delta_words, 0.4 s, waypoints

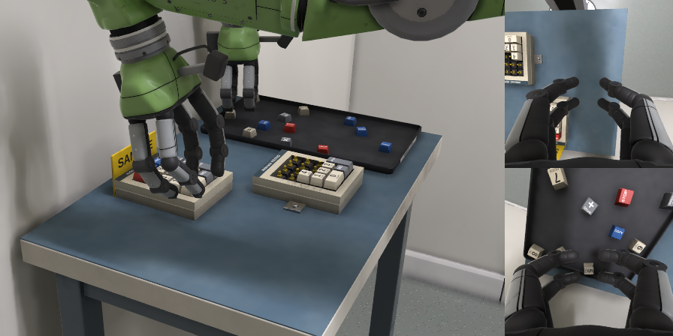R -9 429 1104, 5 100 -1, -7 0 -100, 24, tips 18 -20 130, 18 20 130, -18 20 131, -18 -20 131. L -59 351 685, 32 95 -4, -42 10 -90, 30, tips 18 23 146, 18 -23 147, -18 -23 147, -18 23 147. Base. Camera 452, 1 44 90, 100 -2 0

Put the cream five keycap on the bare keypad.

R right 0 tipaway 0 close 1t500500500i500500500m500500500r500500500 L left 1 close 1t500500500i500500500m500500500r500500500 B500500500
